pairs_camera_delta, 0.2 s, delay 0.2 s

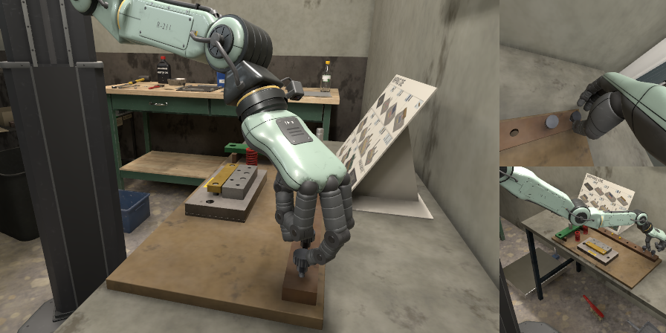R 71 93 424, -2 95 32, 60 27 -76, 34, tips 20 30 148, 30 82 150, 8 82 150, -13 49 80. Base. Camera 321, 2 -94 -33

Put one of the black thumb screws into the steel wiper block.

position x=-1 y=+21 z=+8 rotation rx=+0.0 ry=+0.0 rz=-0.1 grip=-10 thumb thumb_x=+0 thumb_y=+5 thumb_z=+0 index index_x=+0 index_y=-5 index_z=+0 middle middle_x=+0 middle_y=-6 middle_z=+0 ring ring_x=+1 ring_y=+0 ring_z=+0 | base forward=+0 left=+0 turn_left=+0.0
